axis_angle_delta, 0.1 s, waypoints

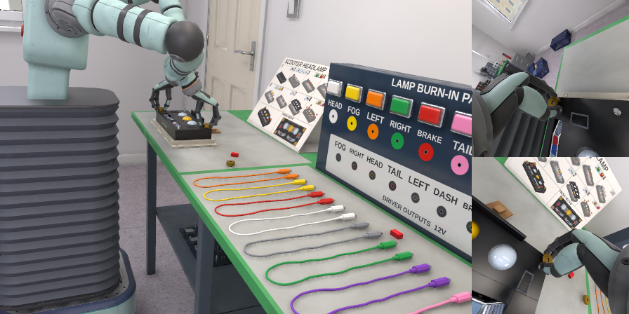R 443 -177 67, 0 1 -100, 99 -15 0, 16, tips 14 24 104, 18 52 105, 3 53 104. L 352 75 67, -4 1 -100, 70 -71 -3, 16, tips 13 -24 104, 18 -52 105, 4 -53 105. Base. Camera 15 -1381 381, 39 87 -31, 92 -39 7

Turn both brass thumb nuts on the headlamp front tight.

right position: 0.0 -0.1 0.0; rotation: -0.17 0.16 0.97 3.1; gripper: 0.2; thumb: 0.0 -0.1 0.0; index: 0.0 0.1 0.0; middle: 0.0 0.1 0.0
left position: -0.2 -0.2 0.0; rotation: 0.01 0.03 1.00 2.5; gripper: 0.3; thumb: 0.0 0.1 0.0; index: 0.0 -0.1 0.0; middle: 0.0 -0.1 0.0
base: 0.0 0.1 0.0
